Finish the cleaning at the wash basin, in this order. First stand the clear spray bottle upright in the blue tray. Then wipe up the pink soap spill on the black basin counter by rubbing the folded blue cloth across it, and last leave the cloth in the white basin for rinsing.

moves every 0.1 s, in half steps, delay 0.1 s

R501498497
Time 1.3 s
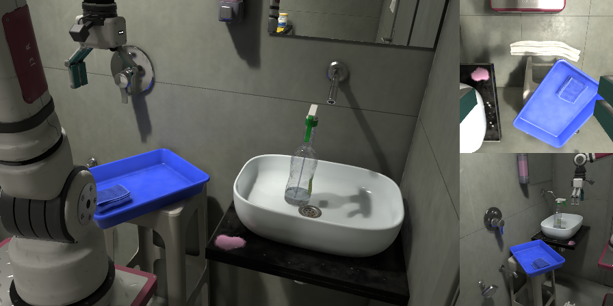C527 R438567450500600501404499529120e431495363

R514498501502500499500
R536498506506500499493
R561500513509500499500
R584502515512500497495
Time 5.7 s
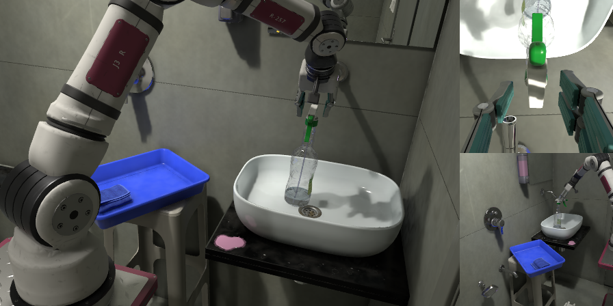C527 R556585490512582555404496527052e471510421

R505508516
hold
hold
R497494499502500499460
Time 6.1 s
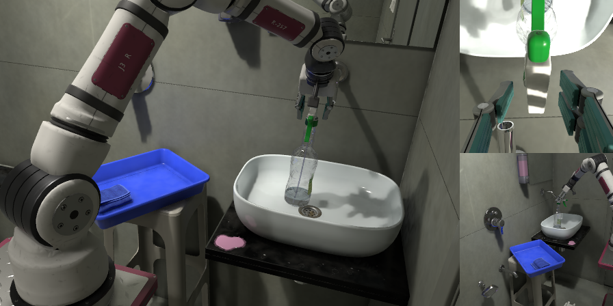C527 R557588493513582556404497527052e473513424

R497496499500500500460
R498496497500500500460
R499496498500500500464
R499496498
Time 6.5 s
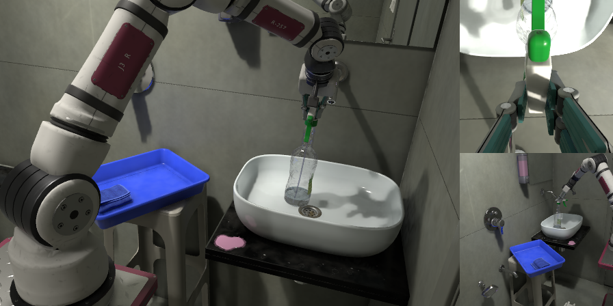C527 R557588493513582556404497527018e473513424

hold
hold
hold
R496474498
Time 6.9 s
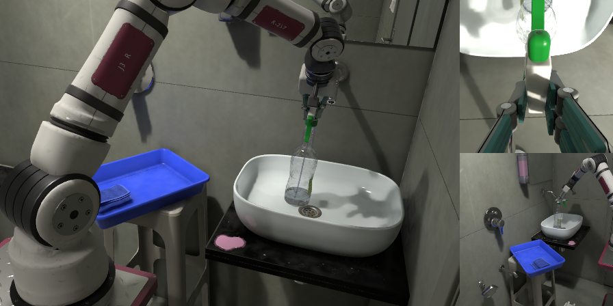C527 R557588493513582556404497527018e473513424

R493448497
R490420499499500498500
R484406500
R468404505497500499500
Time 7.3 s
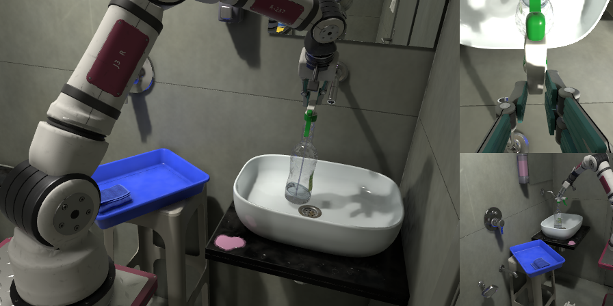C527 R556576493513582555404497527020e470511423

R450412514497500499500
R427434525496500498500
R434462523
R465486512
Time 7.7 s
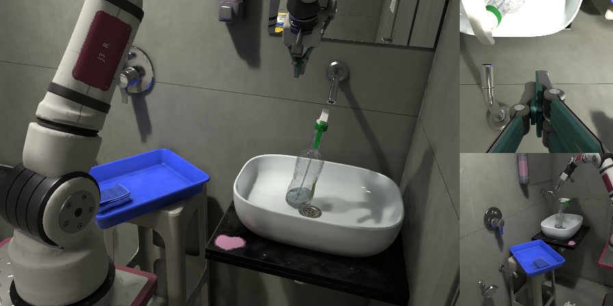C527 R544560497514583554404499527000e461506419

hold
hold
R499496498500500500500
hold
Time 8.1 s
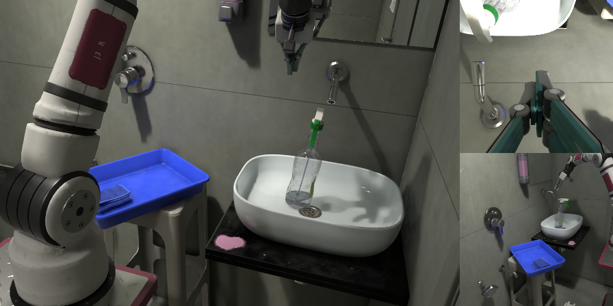C527 R542560498514583553404499527000e459505418

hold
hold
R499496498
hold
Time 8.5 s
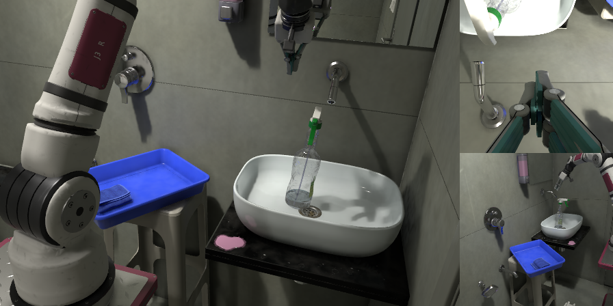C527 R541559498514583553404499528000e459505418

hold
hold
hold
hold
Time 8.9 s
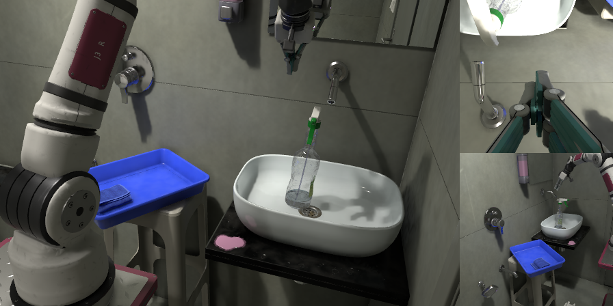C527 R541559498514583553404499528000e459505418

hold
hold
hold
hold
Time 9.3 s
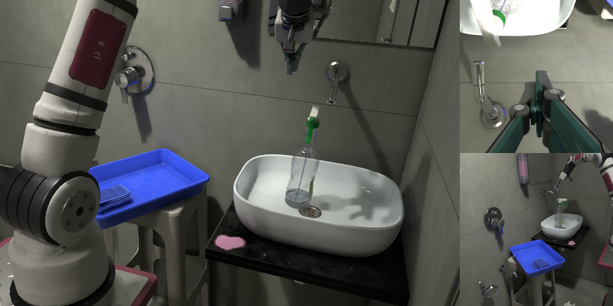C527 R541559498514583553404499528000e459505418

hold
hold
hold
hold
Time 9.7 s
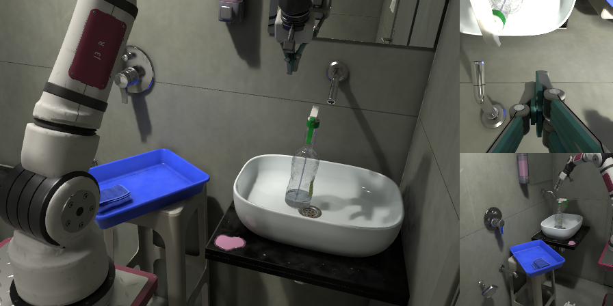C527 R541559498514583553404499528000e459505418

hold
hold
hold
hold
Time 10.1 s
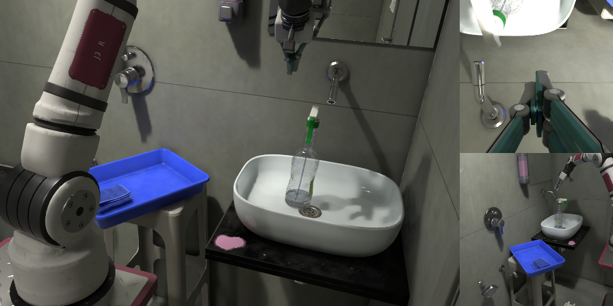C527 R541559498514583553404499528000e459505418

hold
hold
R511510484500500500540
R527524467503500501540
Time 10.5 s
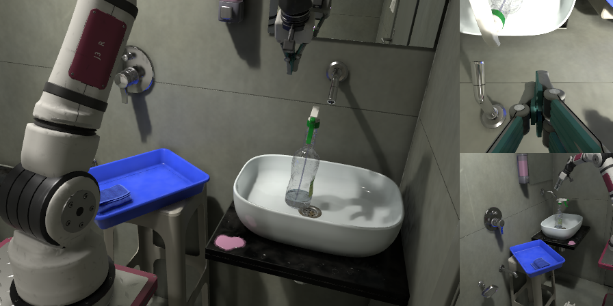C527 R541559498514583553404499528000e459505418

R541540452504500502540
R551550444504500502540
R552562450502500503524
R543566467502500503507
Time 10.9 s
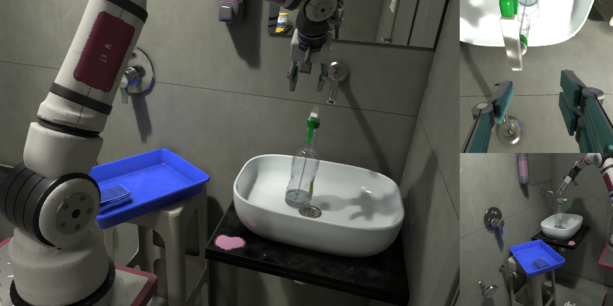C527 R550568489513583555404497527053e464506417

R530566496
R517562518502500499491
R506554526
R505540520
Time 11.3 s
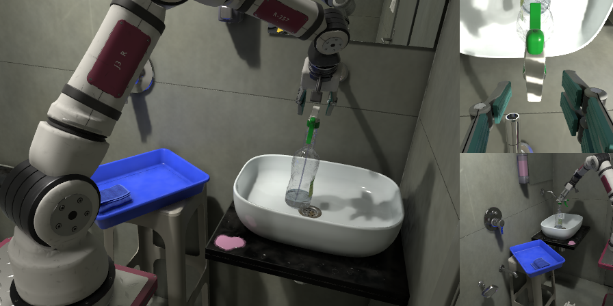C527 R557585488512582556404496527057e472510420

R501520513
hold
hold
R499494498500500500460
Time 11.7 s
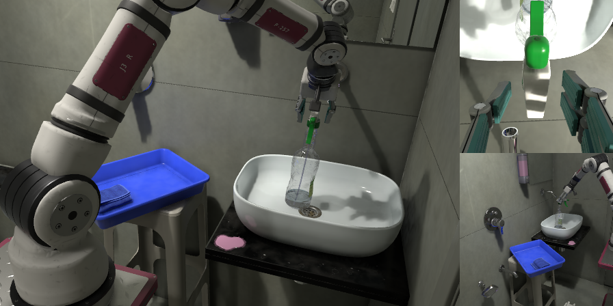C527 R558589491512582556404496527057e474513423

R499496498500500500460
R499496498500500500460
R499496498500500500460
R499496498500500500478
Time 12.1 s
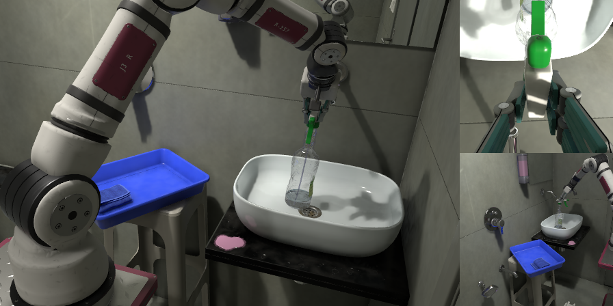C527 R558589491512582556404496527020e474513423

hold
hold
hold
R496474498
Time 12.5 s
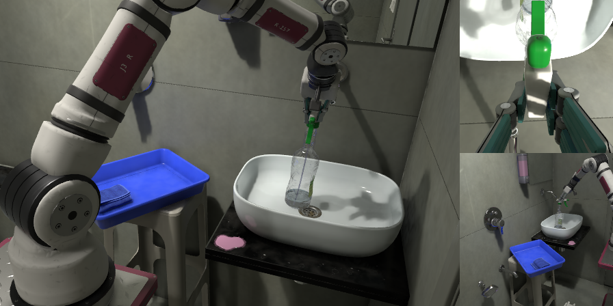C527 R558589491512582556404496527019e474513423

R493448497499500498500
R489420497
R482404501499500498500e470482492
R466398509499500498500
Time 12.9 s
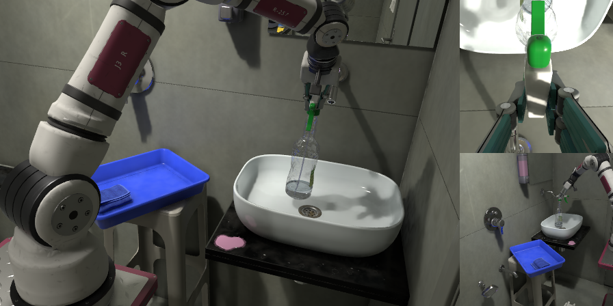C527 R556578490512583555404496527019e472511421

R447410517499500498500
R427432525499500498500
R413456533497500499500
R402476539497500499500
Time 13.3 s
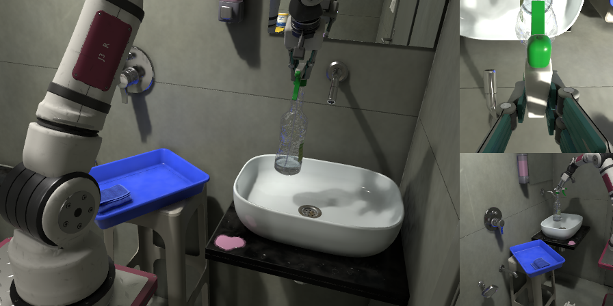C527 R546562494513583553404498527019e462506418

R400486539
R399494537499498498500
R399496537497498499500
R401500538
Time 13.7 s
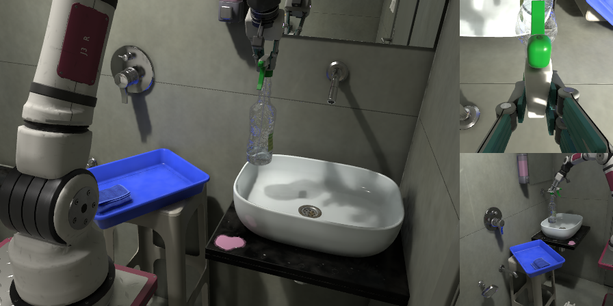C527 R523560504515584552404500527019e450501414

R401504538
R400508536500500500500
R398512535
R402514535
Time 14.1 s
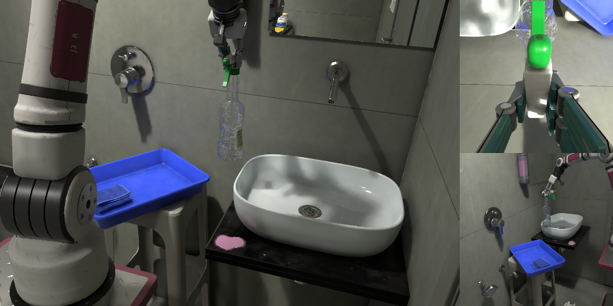C527 R501562513515585551404500528019e442499411

R402518535
R402522535e466502509
R404526534
R409534531
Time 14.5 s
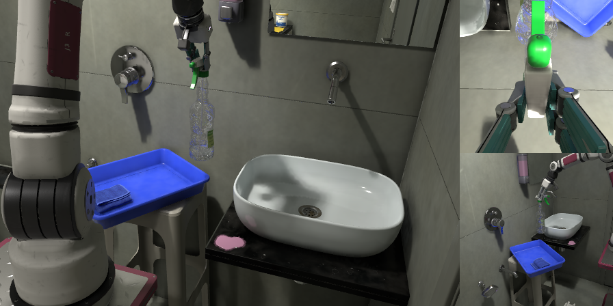C527 R483566520515585551404500528019e435498412

R416546527
R430564523
R445580517
R464586510
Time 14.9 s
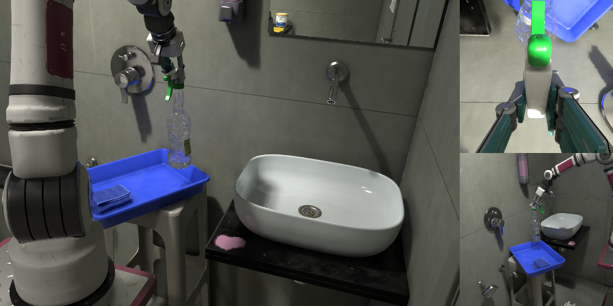C527 R463580527515585551404500528019e429500416

R479582503
R488564500
R495542499
R496524498
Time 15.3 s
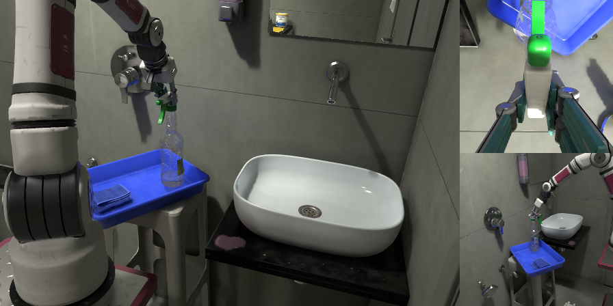C527 R459597529514585551404500527019e427503423

R501516497
R501506497
hold
hold
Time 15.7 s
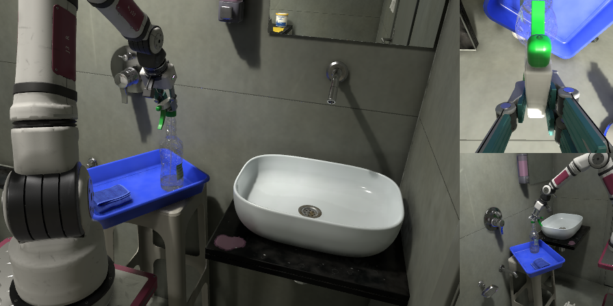C527 R459600529514585551404500528019e427504425

hold
R501500497499500498540
R501500497499500498540
R499498498500500500537
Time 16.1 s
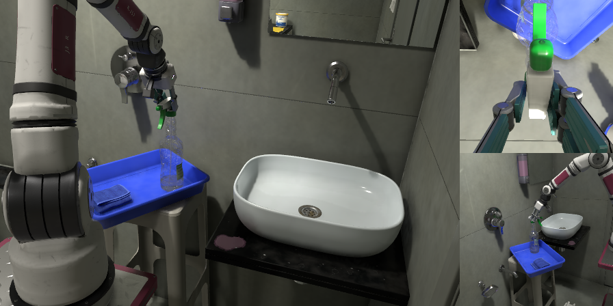C527 R459601529515585551404500528032e427504425

hold
hold
hold
R497494483498500501500
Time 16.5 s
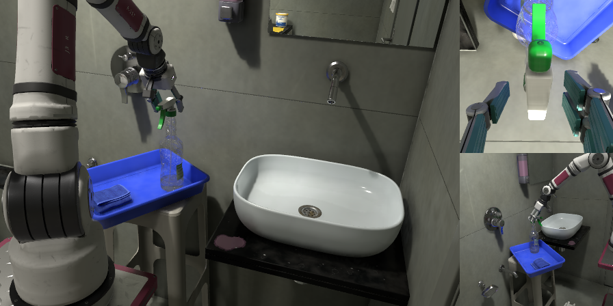C527 R459601529515585551404500528060e427504425

R490494459497504502500
R481492432495508503500
R475490408493510504500
R471492396491512505500
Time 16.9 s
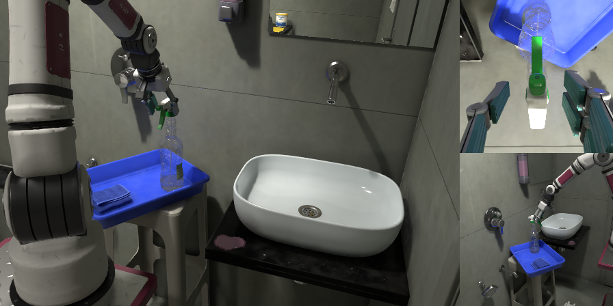C527 R455600519515586548405499531060e425502419

R466496392491514505500
R458510402490516506500
R446526413486518508500
R437548437482522509504
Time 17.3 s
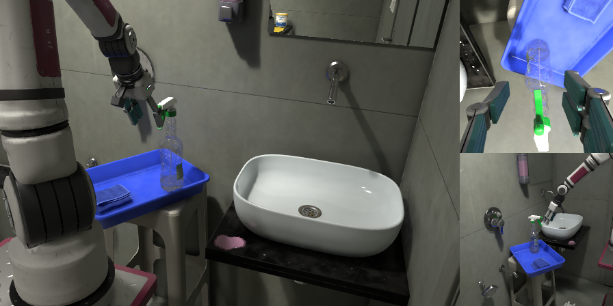C527 R447602497515590541409497541060e425496403

R431564467482524509500e442518539
R429576494483526510506
R432580510483524510500
R435582520485522509500
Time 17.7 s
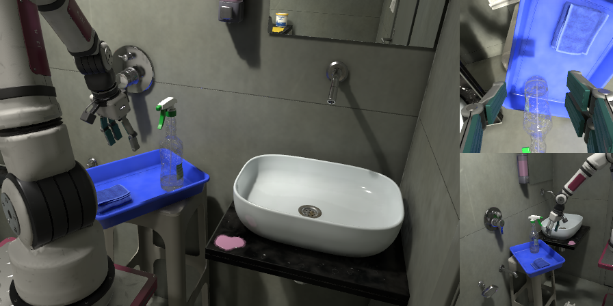C527 R432617492515595526418497558067e414499408

R435580525486520511500
R434580526487520510505
R436580526487520510500
R443570522489518509500
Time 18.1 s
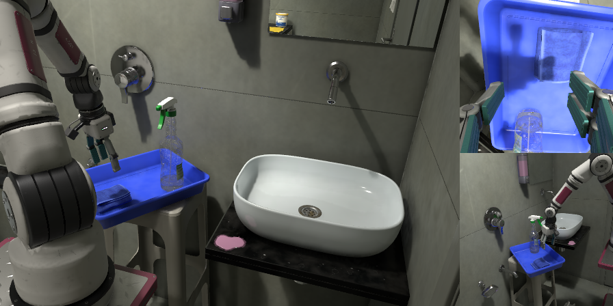C527 R417635498512598513428499570072e402511427

R456554517491514508500
R471532510494508506500
R489512504
hold
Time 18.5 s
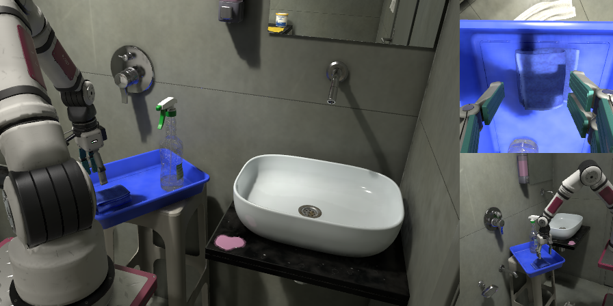C527 R409646501508599506435501576072e396521438

hold
hold
hold
hold
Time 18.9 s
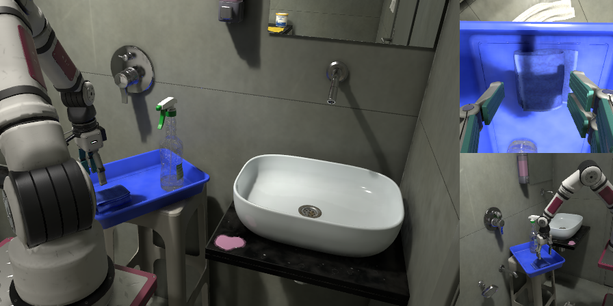C527 R409646501508599506435501576072e396521438

R503494498
hold
R503496498
hold
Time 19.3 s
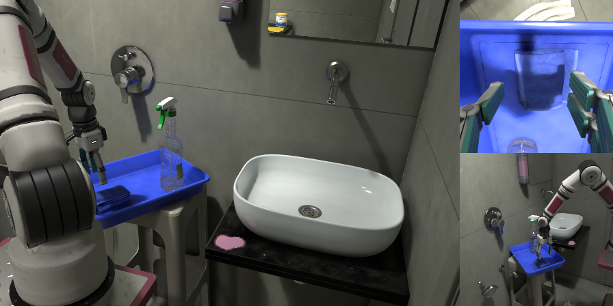C527 R409646501508599506435500576072e396521438

hold
R502498499
R505514504499500503500
R508534509496502505497
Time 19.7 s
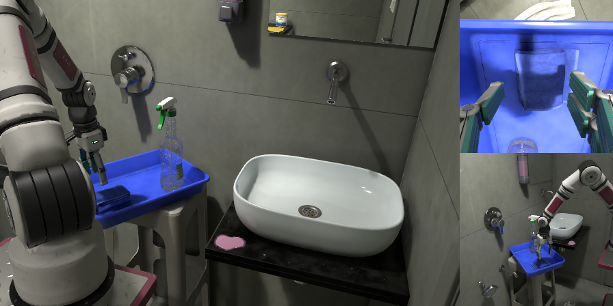C527 R409646502508599506435500576072e396521438

R513554513495502508500
R514564515493500509496
R514562515493500509500
R509550511495502508500
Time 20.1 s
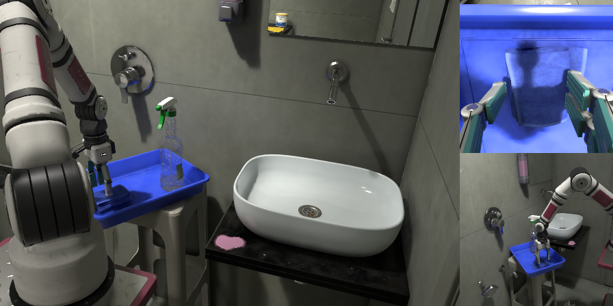C527 R412660505503600501435501576066e400529448

R508528505
R502508499
hold
hold
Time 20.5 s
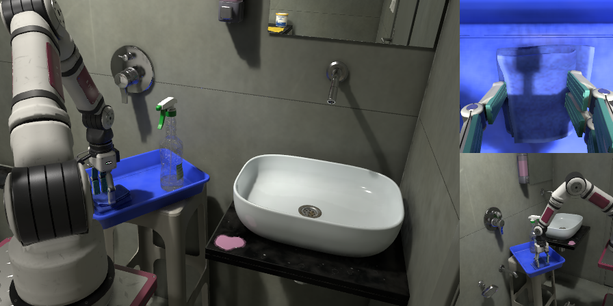C527 R413665506500600500436500577066e403534454

R502498499
R502500499500500500490
R502502499500500500490
R501500497500500500490
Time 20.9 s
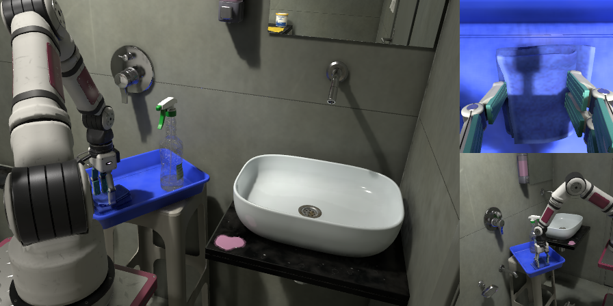C527 R413666507500600500436500577061e403534454

R501500497500500500497
hold
R501502497500500500497
hold
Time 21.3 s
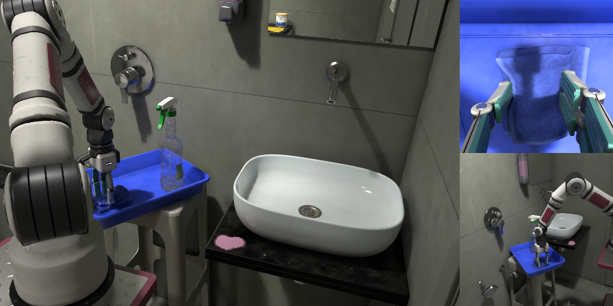C527 R413666507500600500436500577052e404535454

hold
R501500497500500500490
R501502497
R502502496500500500497
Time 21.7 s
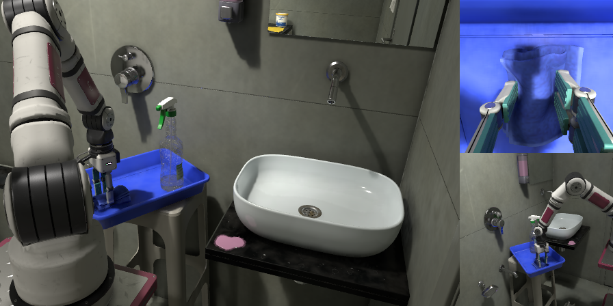C527 R413666507500600501436499577042e404534454

hold
R502502496497500499490
R501502497497500499490
R500502496500500500497
